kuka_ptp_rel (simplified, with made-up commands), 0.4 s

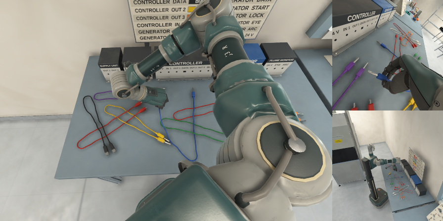R joints 88 40 -122 105 -101 99 12, 425 -243 857, 9 -11 -99, -51 -86 5, 7, tips 14 34 124, 24 56 125, 6 55 125, -10 40 60, -21 40 55. Torso joints 736. Base. Head -37 60. Camera 107 -44 1440, 39 -30 -87, -61 -79 0

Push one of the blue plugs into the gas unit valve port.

PTP_REL {A1 2.85, A2 -8.15, A3 3.86, A4 -12.06, A5 7.12, A6 3.38, A7 -4.68}
GRIP(0.0)
SET_middle({middle_x 0.1, middle_y -1.4, middle_z 0.0})
SET_ring({ring_x 0.1, ring_y 0.9, ring_z -1.5})
SET_little({little_x -1.2, little_y 1.1, little_z -3.6})
